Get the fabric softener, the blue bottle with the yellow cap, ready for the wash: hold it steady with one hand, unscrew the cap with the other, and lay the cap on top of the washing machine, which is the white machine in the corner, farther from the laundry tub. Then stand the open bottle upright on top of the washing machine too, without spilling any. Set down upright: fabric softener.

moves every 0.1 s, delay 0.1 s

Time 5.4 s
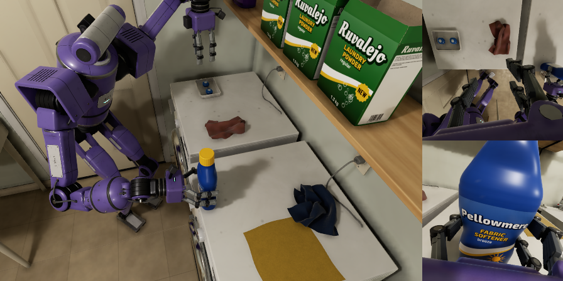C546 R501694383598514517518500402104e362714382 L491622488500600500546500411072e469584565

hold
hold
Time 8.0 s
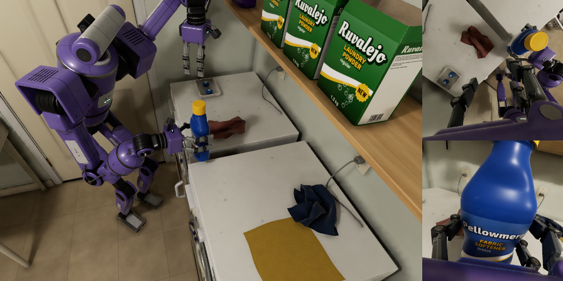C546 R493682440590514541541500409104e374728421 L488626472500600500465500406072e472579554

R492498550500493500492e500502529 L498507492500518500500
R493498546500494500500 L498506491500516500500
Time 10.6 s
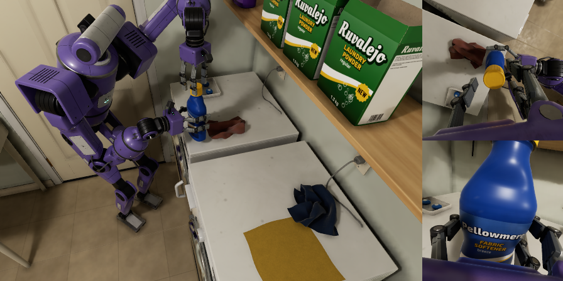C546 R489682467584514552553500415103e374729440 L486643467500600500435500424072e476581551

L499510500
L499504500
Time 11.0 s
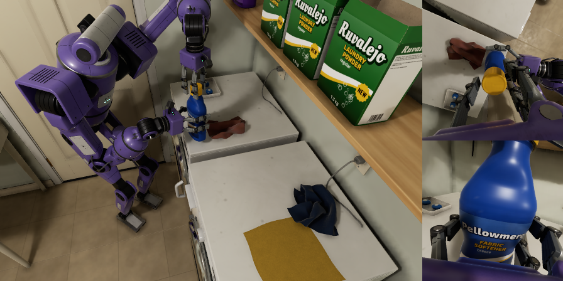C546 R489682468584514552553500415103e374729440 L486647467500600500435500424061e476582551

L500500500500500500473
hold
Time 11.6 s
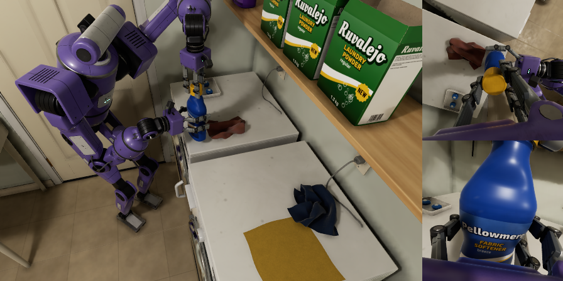C546 R489682468584514552553500415103e374729440 L486647467500600500435499424041e476582551

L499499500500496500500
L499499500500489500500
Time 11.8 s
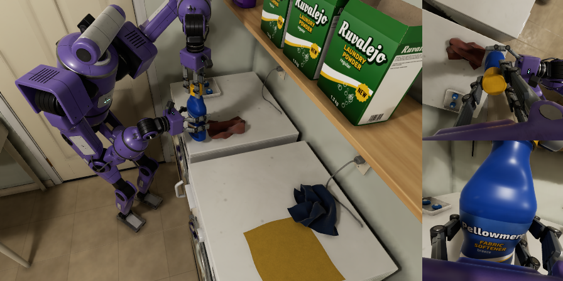C546 R489682468584514553553500415103e374729440 L486647467499600500435499424041e476582551

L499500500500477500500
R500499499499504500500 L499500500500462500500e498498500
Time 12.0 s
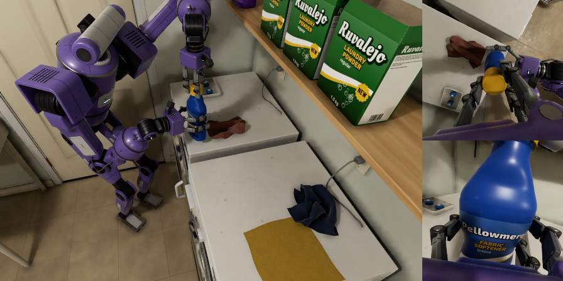C546 R489682468582514555556500417103e375729437 L486647467499600500447499415041e476582551

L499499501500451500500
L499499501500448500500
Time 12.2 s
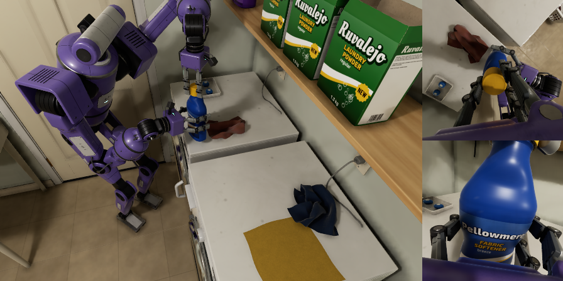C546 R489682467583514554554500416103e375729438 L486647467499600500470499405041e476582551

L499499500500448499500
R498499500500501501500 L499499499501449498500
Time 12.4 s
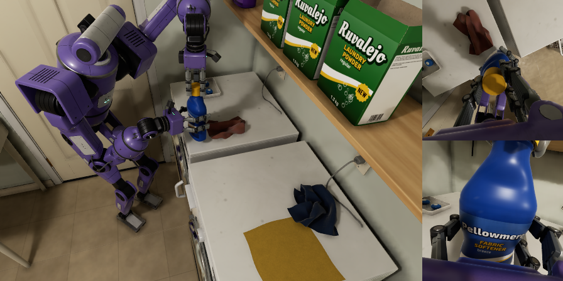C546 R490682468585514552552500415103e374729440 L485647467498600499520500402041e474580550

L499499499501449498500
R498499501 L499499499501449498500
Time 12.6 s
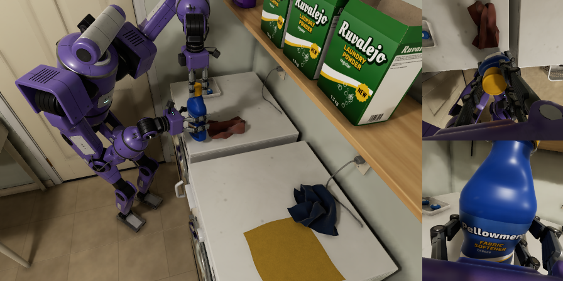C546 R489682467585514551552500414103e374729440 L485647467497600499547501412041e473579550

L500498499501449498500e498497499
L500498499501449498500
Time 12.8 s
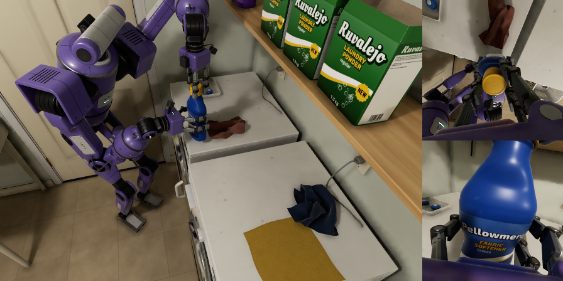C546 R489682468585514551552501414103e374729441 L485647466497600499583502445041e472577550

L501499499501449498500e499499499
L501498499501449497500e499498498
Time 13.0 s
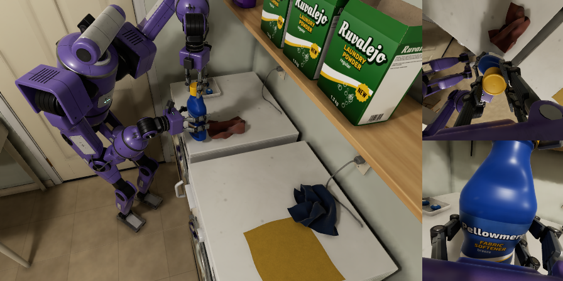C546 R490682468585514551552501414103e374729441 L485647466497600499598503481041e472577550

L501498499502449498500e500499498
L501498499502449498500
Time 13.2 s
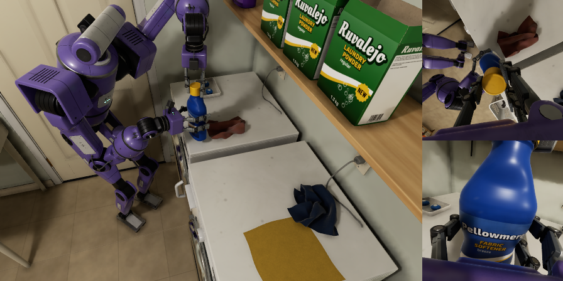C546 R490682468585514551552501414103e374729441 L485647466497600498598503520041e472577550

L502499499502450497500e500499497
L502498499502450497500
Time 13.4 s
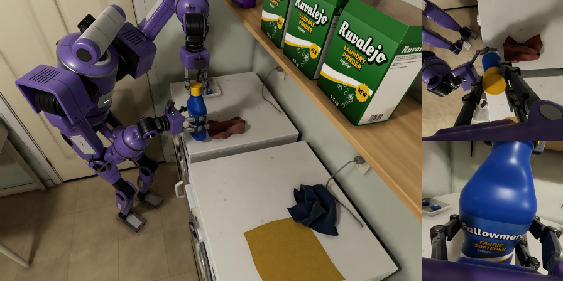C546 R490682468585514551552501414103e374729441 L485647465497600498583503555041e472577550

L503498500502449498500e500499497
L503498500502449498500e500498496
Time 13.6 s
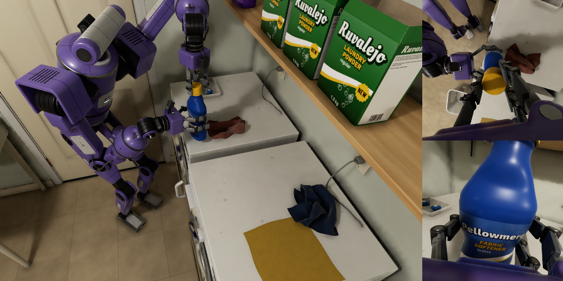C546 R490682468585514551552501414103e374729441 L485647465497600497556504583041e472577550

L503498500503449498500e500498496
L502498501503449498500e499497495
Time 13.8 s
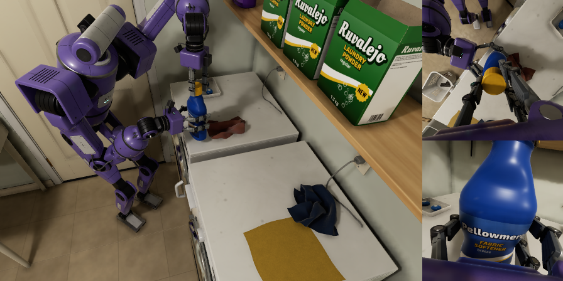C546 R490682468585514551552501414103e374729441 L485646465498600497530504595041e472577550

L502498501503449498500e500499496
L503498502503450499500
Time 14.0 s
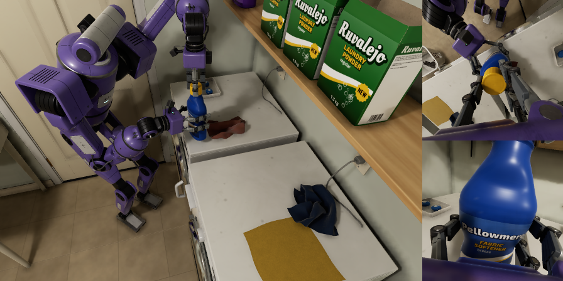C546 R490682468585514551552502414103e374729441 L485646465499600497491503600041e472577550

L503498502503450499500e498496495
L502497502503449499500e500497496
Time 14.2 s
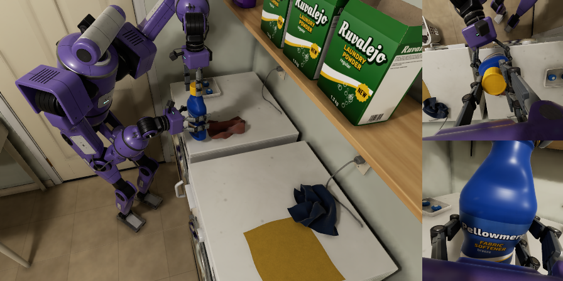C546 R490682468585515551552502414103e374729441 L486646465499600497454502589041e472577550

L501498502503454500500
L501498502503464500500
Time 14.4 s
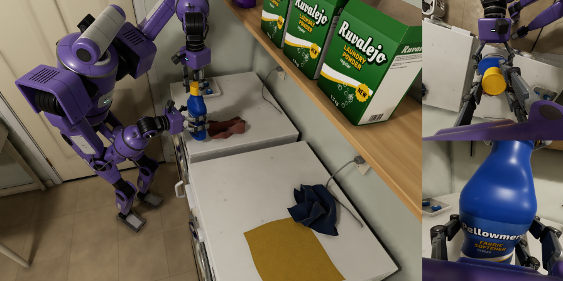C546 R490682468585514551552502414103e374729441 L486646465499600497424502565041e472577550

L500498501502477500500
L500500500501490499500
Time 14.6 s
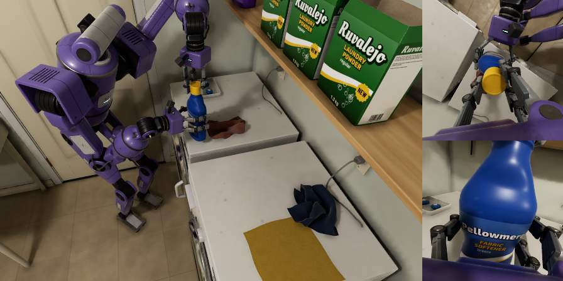C546 R489683468585515551552500414103e374729441 L487646466500600499411500545041e471575549

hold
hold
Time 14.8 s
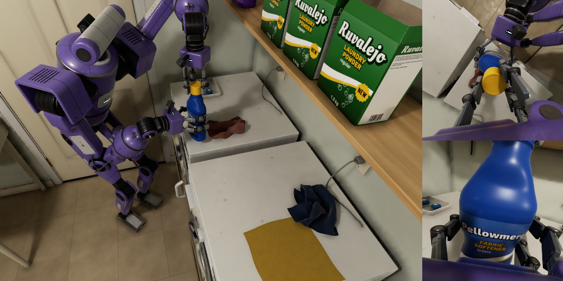C546 R489683468585515551552500414103e374729441 L487646466500600500409500541041e470574548

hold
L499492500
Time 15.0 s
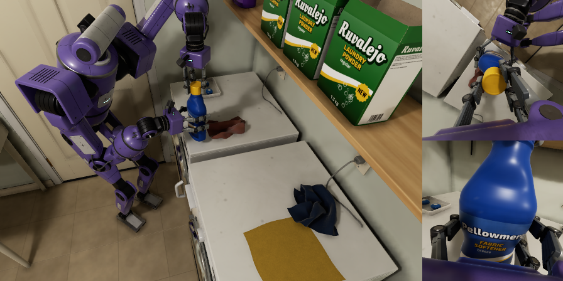C546 R489683468585515551552500414103e374729441 L487646466500600500409500541041e470574548

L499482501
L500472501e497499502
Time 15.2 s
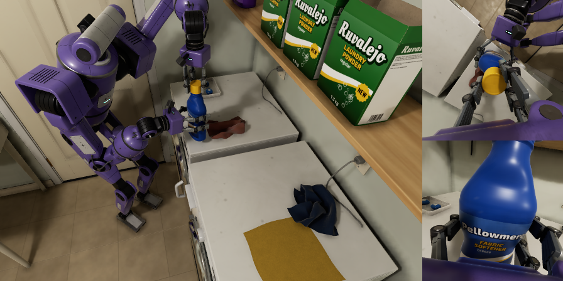C546 R489682468585515551552500414103e374729441 L487643466500600500409500541041e470574548

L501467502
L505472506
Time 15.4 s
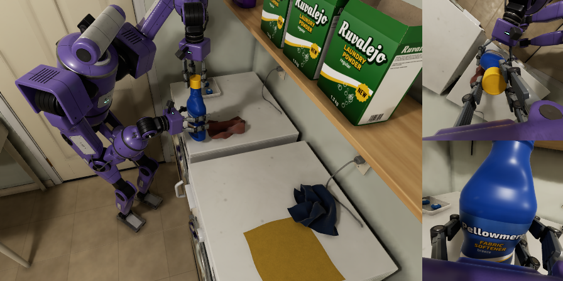C546 R489683468585514551552500414103e374729441 L487635466500600500409501541041e469574549

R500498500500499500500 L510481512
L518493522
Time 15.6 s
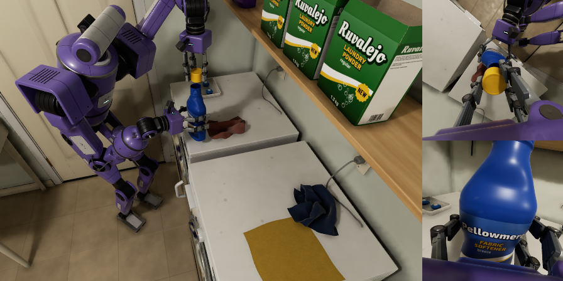C546 R489682468584514552552500415103e374729440 L489630469500600500409500541041e468574551

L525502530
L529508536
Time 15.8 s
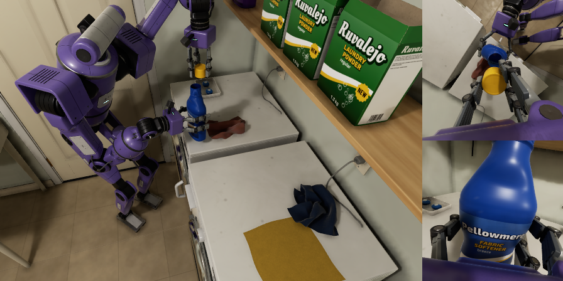C546 R489682468584514552552500415103e374729440 L494630475500600500409500541041e469577556

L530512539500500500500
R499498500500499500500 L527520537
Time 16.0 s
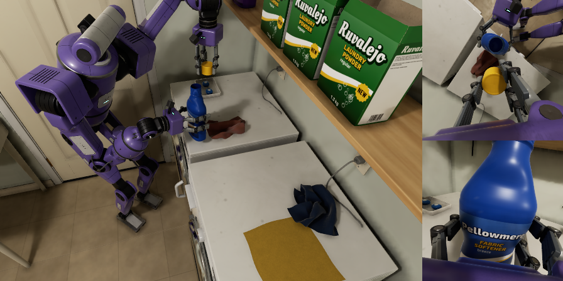C546 R489682468584514552552500415103e374729440 L501633484500600499409500541041e470582562

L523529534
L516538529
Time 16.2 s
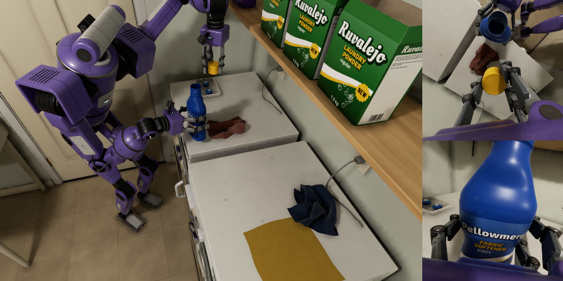C546 R489682468584514553553500415103e374729440 L505637489500600499409500541041e471585565

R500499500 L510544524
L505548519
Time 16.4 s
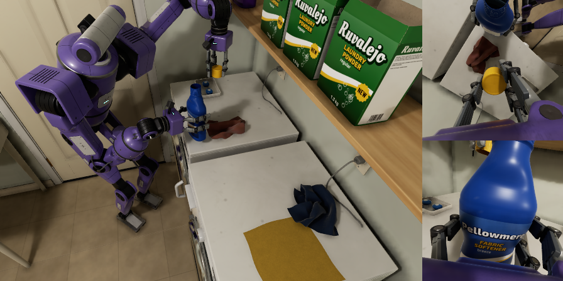C546 R489682468584514553553500415103e374729439 L509649497500600499409500541041e472595573

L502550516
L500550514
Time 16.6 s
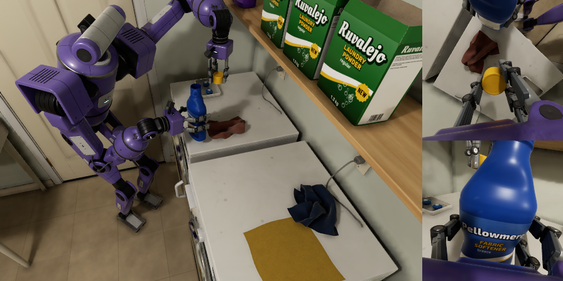C546 R489682468584514553553500415103e374729439 L510658500500600500409500541041e472598575

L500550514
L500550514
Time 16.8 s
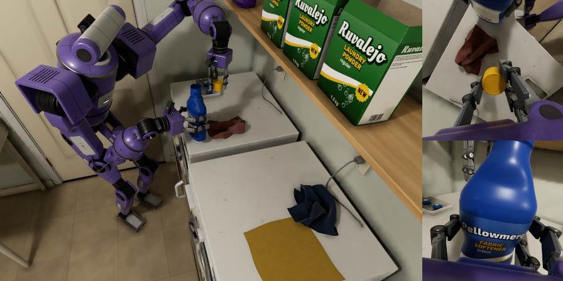C546 R489682468584514553553500415103e374729439 L510669503500600500409500541041e473603578

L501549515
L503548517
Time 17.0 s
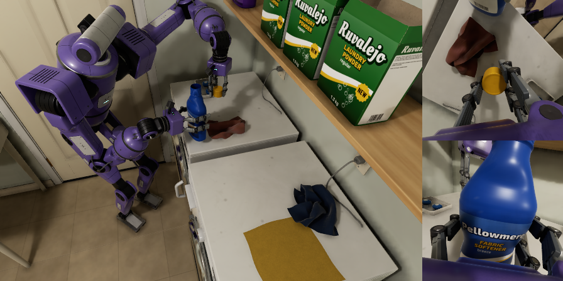C546 R489682468584514553553500415103e374729440 L510683507500600500409500541041e473609582

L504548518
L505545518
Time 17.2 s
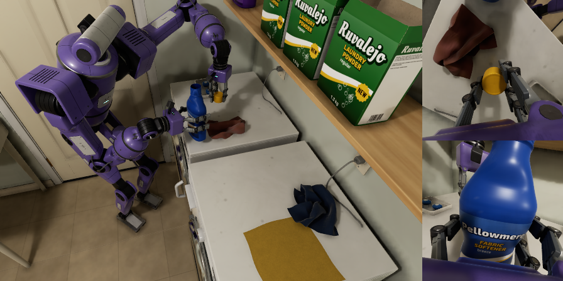C546 R489682468584514553553500415103e374729440 L511694511500600500409500541041e472612583

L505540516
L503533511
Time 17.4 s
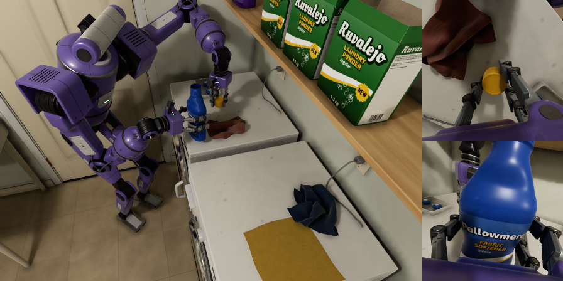C546 R489682468584514553553500415103e374729440 L512703515500600500409500541041e472613583

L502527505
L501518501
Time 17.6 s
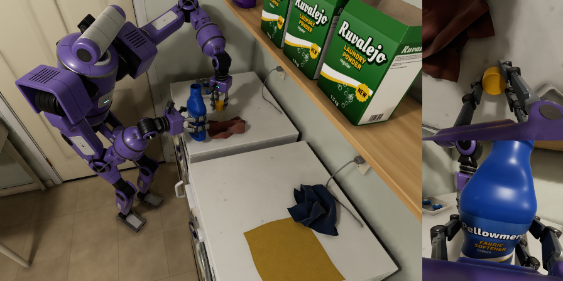C546 R489682468584514553553500415103e374729440 L513708516500600500409500541041e473612582

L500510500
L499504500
